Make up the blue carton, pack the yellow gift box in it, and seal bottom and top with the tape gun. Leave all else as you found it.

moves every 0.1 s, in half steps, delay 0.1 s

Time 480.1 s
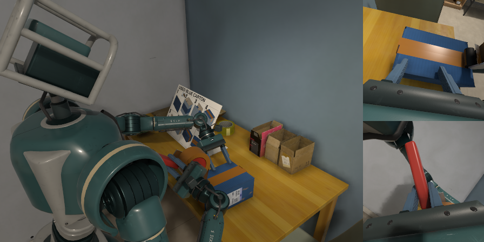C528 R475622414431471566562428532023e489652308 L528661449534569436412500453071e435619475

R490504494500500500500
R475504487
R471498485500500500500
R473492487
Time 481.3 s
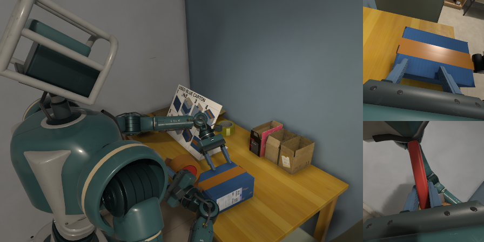C528 R467627409430472565558424530022e482651303 L528661449534569436412500453071e435619475

R508512506504500492500
R506512504504500492500
R504518502506500490500
R500526500507502488500
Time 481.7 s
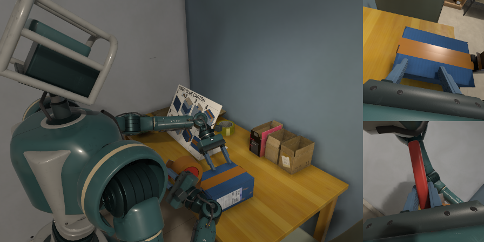C528 R468630410428474564555422530022e483651304 L528661449534569436412500453071e435619475

R498532500509502486500
R496530498509500486500
R496530498507500486500
R496528498507502486500
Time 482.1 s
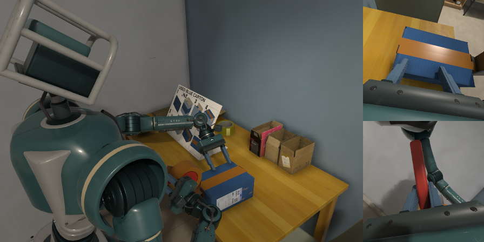C528 R467636409427475563551418527023e481652304 L528661449534569436412500453071e435619475

R498518500505502488500
R502506502
hold
hold
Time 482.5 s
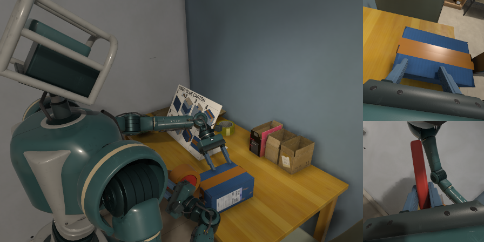C528 R465640408426478563547415525023e480652304 L528661449534569436412500453071e435619475

R518486509498502506500
R529470515493502516500
R533464519491500520500
R535466518489500521500
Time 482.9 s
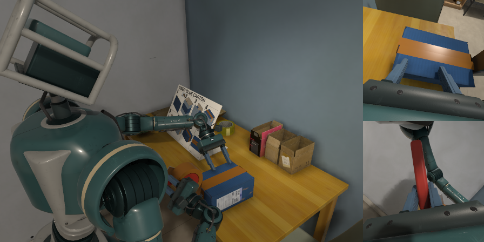C528 R470635411428473564556423530023e482652306 L528661449534569436412500453071e435619475

R537470518489502523500e520498509
R535470518491502522500
R535474520489502523500
R535476520489500521500
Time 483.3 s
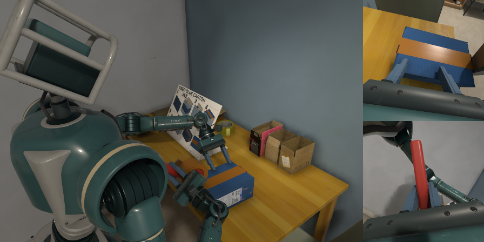C528 R476629414434467567568436536023e485652307 L528661449534569436412500453071e435619475

R525486513495500512500
R508496504
R490496494502502498500
R479488489500500500500
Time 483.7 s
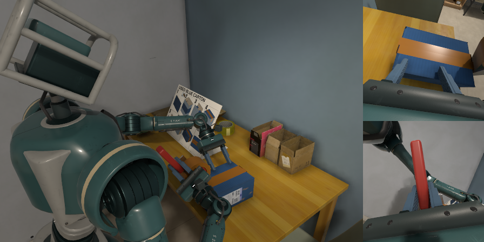C528 R480627416437465569573444539023e487652309 L528661449534569436412500453071e435619475

R490472492498500504500
R506456498496500508500
R516444501496500508500
R520438503496500508500
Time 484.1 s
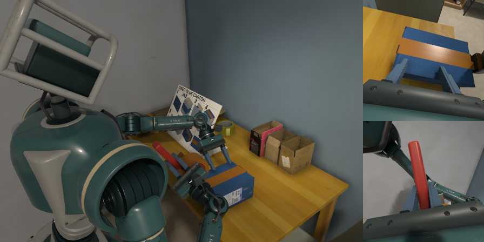C528 R478620414439464570576449540022e487651306 L528661449534569436412500453071e435619475

R522438503496500510500
R522442503496500508500
R514464503498500504500
hold
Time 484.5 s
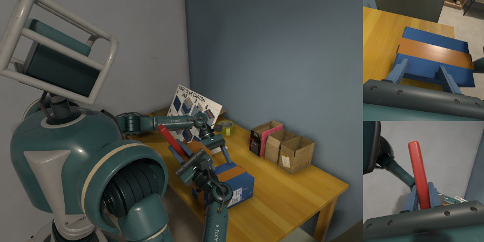C528 R483607415441463572579455542022e495648307 L528661449534569436412500453071e435619475

hold
R502500502502500500500
hold
R508498502500500500500 L496524502
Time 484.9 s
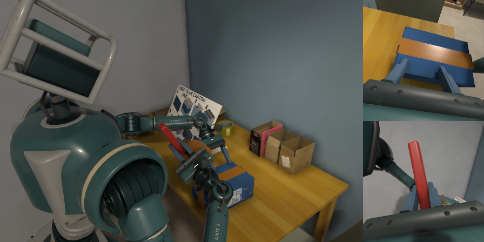C528 R483606415441462571579455542022e494649307 L528661449534569436412500453071e435619475

R546486508498500504500 L496506502
R587472514496500506500 L492486502
R603466518496500506500 L478470495
R601464516498500506500 L455460486
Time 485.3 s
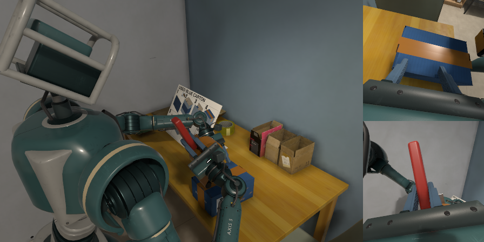C528 R496603417442462572581460543022e500648310 L527659449533570437412500453071e434618476

R601464516498500506500e556478534 L429466481502502502500
R603466516496502508500e555474532 L413470478502502502500
R603466516496502508500 L407472474502500502500
R593468516498500506500 L405472472502500502500
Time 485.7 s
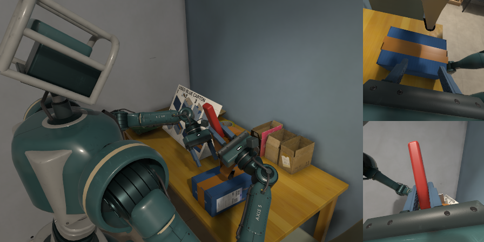C528 R519596420445460573583466544022e512643318 L511652445533572439412501453071e421619485

R556480510 L407472474
L407472474502502502500
R498498500500502500500 L405470474502502504500
L411472474
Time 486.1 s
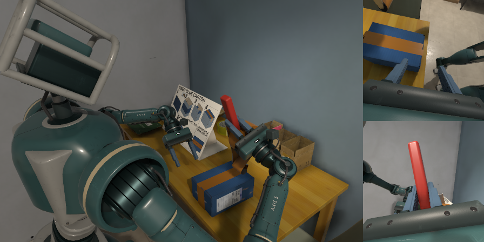C528 R529592422446460574584468544022e519639324 L490645439533574441412501453071e403618492

L445484484
L482496495
hold
hold
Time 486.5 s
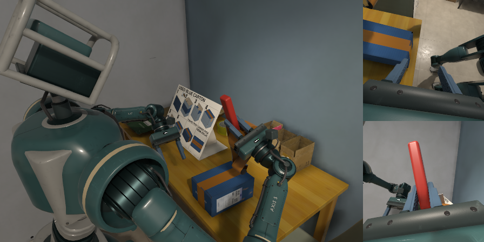C528 R529592422446460574584469544022e519639323 L481643437532574441412500453071e394616494

hold
hold
R498500500
hold
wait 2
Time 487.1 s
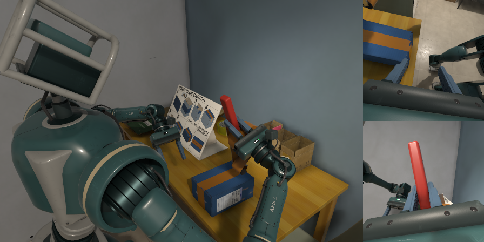C528 R529593422446460574584469544022e518639323 L481643437531574440412500453071e394616494

B502498501
B506493503
B511486505
B517478507
B521473509
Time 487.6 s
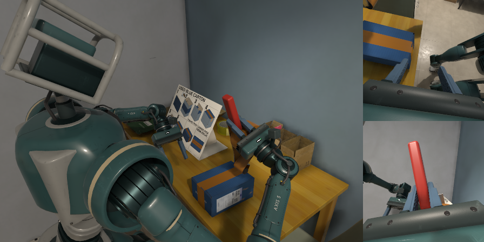C528 R532592423445460574584469545022e523639323 L484643437532574441412500452071e397616494

B524470511
B525469511
B524469511
B522472510
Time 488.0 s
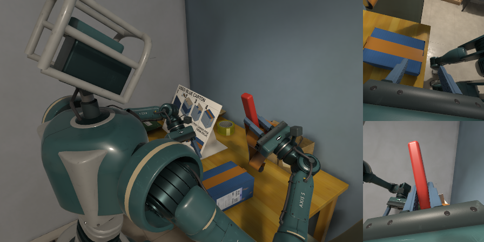C528 R547593424443460572582469547022e541639324 L499643436534574442414500450071e410616491

B519477508
B514483506
B508490504
hold
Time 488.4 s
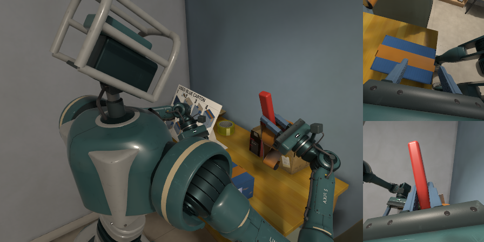C528 R560593425441460570581469550022e557639326 L511643437535574443415500447071e421616488

hold
hold
hold
hold
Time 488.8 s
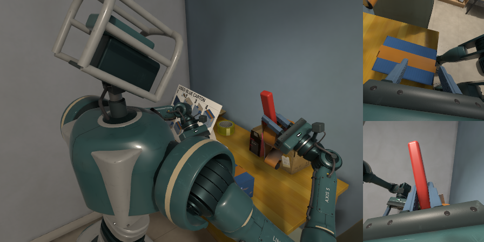C528 R560593425441460570581469550022e556639326 L511643437535574443415500447071e421616488

hold
R499518526480504491500
R498538550459508482500
R498546556451508476500
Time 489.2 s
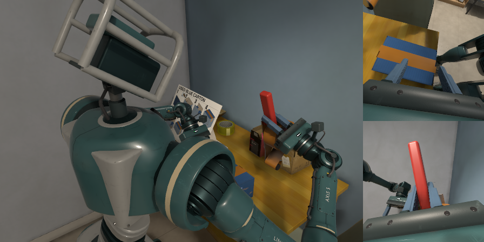C528 R560594428441466573581470551022e558637325 L511643437535574443415500447071e421616488

R500546554449508476500
R504546554449510478500
R504548552451510478500
R504550550451510476500
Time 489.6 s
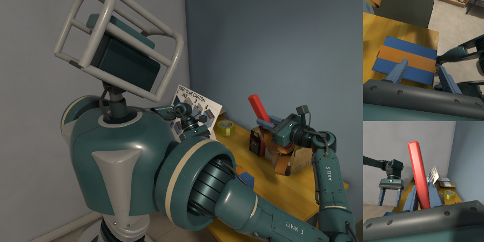C528 R560605440443505582579478557022e569624327 L511643437535574443415500447071e421616488

R506556550449510476500
R504566550451510478500
R504576552453510478500
R506586550455508478500
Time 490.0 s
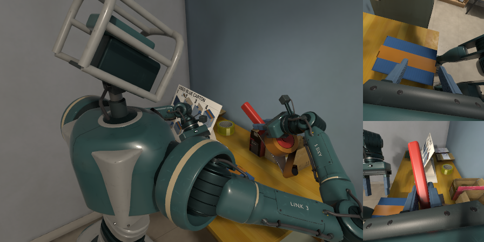C528 R561618451452544576580487558022e575613338 L511643437535574443415500447071e421616488

R506592550455508478500
R504594550455508480500
R504594548455508480500
R504592542455508480500
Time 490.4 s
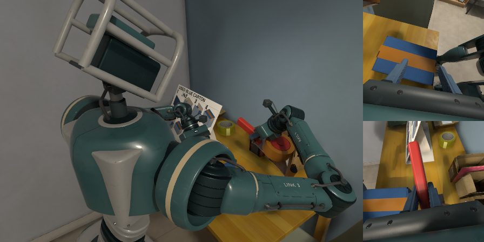C528 R562641463466577555582495557022e573608362 L511643437535574443415500447071e421616488

R503588534459508482500
R503582524475504487500
R503578514
R500578504498500498500
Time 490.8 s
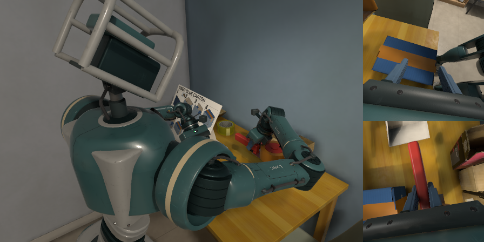C528 R563658470477590537584500554022e568608375 L511643437535574443415500447071e421616488

R500576500
R500574498
R500570498
R498556500
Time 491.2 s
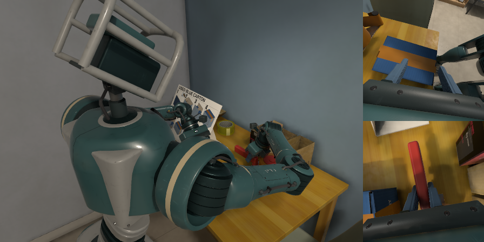C528 R563676470477590536584500554022e564615377 L511643437535574443415500447071e421616488

R498540502
R498528504
R498522504
R500512502
